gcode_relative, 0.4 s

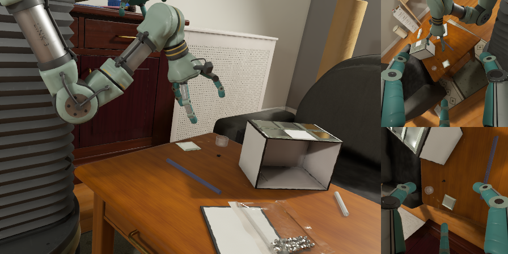R 490 -321 170, 50 -14 -86, -77 38 -51, 123, tips 0 -70 147, 60 35 147, -60 35 147. L 513 19 381, -13 -78 -61, -98 20 -4, 142, tips 0 82 147, 71 -41 147, -71 -41 147. Camera -84 -924 389, 64 69 -33, 76 -64 13

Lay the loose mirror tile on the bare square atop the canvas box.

T1 G91 G1 X17.8 Y25.7 Z-23.9 A-1.2 B0.8 C3.1 S94.7
T1 M100 (thumb) 0.0 8.4 -0.4
T1 M100 (index) -13.8 -8.3 -0.5
T1 M100 (middle) 13.8 -8.4 -0.5
